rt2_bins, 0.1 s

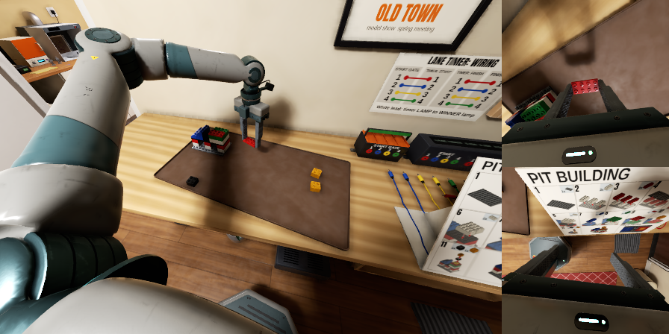R 415 -437 253, 0 0 -100, 0 -100 0, 128. L 645 250 83, 1 0 -100, -34 -94 0, 63. Base. Head 23 46. Camera 129 30 500, 64 28 -72, 39 -92 0

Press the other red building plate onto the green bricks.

0 128 128 128 128 128 128 0 128 143 136 128 128 137 150 128 128 128 128 128
